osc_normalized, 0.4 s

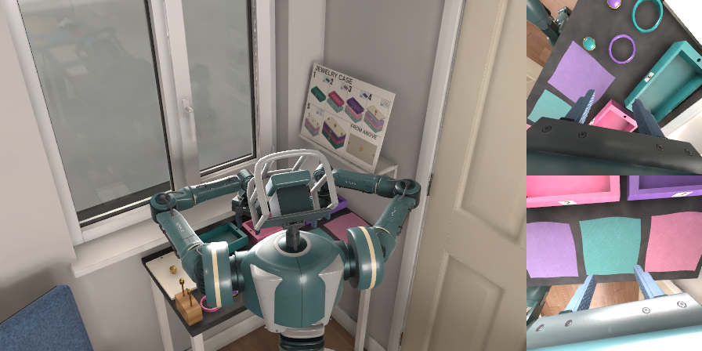R 464 -197 128, 0 1 -100, 58 -82 0, 67. L 434 84 150, 0 1 -100, 62 79 0, 67. Base. Camera -979 203 1240, 85 -11 -52, -14 -99 -2

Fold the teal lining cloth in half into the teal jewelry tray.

[0.053, -0.054, -0.059, 0.004, 0.006, -0.471, -0.15, -0.003, -0.166, -0.038, 0.004, -0.005, -0.140, -0.15, 0.000, 0.000, 0.000]
